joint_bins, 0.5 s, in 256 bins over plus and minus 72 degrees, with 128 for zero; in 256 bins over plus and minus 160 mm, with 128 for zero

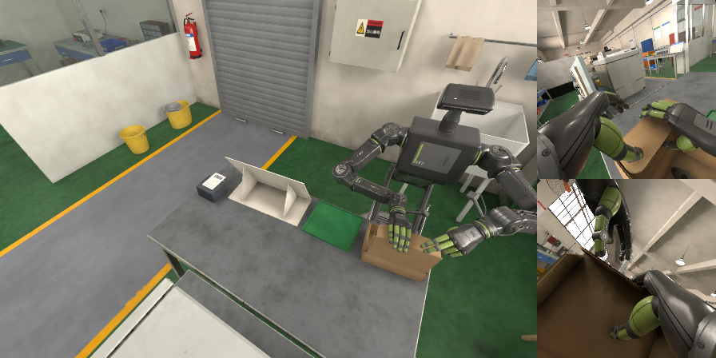R joints 62 31 -71 107 -21 -62 82, 626 -57 988, 83 12 -55, 55 6 84, 78, tips 15 0 125, 21 94 125, 4 93 126, -13 94 122, -28 97 106. L joints 81 31 -61 85 77 -47 29, 618 17 1063, 15 -56 -81, -83 38 -42, 78, tips 16 0 124, 24 -93 125, 7 -93 126, -10 -40 66, -21 -39 59. Torso joints 337. Base. Camera 1277 -226 1825, -63 -37 -69, -48 88 -3

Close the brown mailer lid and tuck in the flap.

132 133 130 145 141 116 120 154 128 139 128 128 130 128 128 114 128 128 115 128 129 125 130 128 128 128 128 128 128 128 208 128 127 128 128 128 128 128 128 128 128 128 128 128 128 128 129 128 128 128
